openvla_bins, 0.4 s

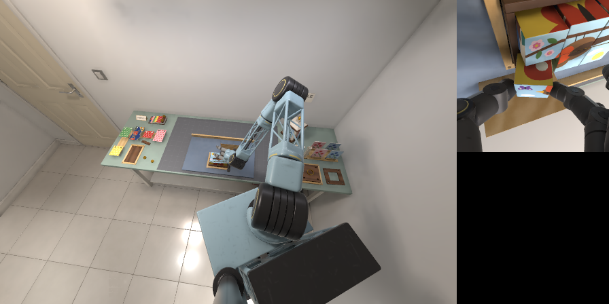R -2 19 1255, -20 -14 97, -93 -29 -24, 40, tips 0 -32 175, 30 96 176, 0 30 178, -30 94 177. Base. Head -22 57. Camera 1158, 0 -54 -84

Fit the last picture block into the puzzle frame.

122 132 130 116 127 129 41 128 128 128 128 128 128 128 128 128 128 128 128 128 128 128 128 128
